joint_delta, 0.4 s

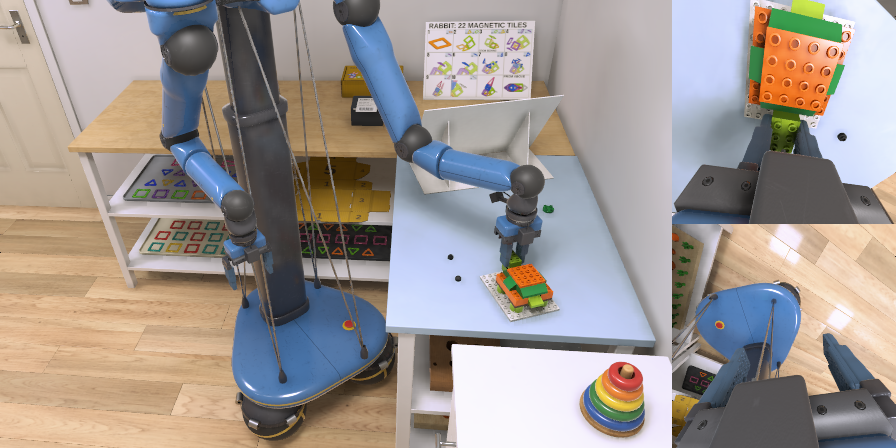R joints -2 -42 128 0 -86 2, 180 -212 774, 0 0 -100, 0 -100 0, 94. L joints 11 25 75 0 -100 -30, 578 313 834, 0 0 -100, -33 -95 0, 30. Torso joints 686. Base. Camera 1236 -593 1756, -68 42 -60, 56 83 -5

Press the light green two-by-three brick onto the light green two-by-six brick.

R494505498499495506500 L501506457500531499470 B500500500
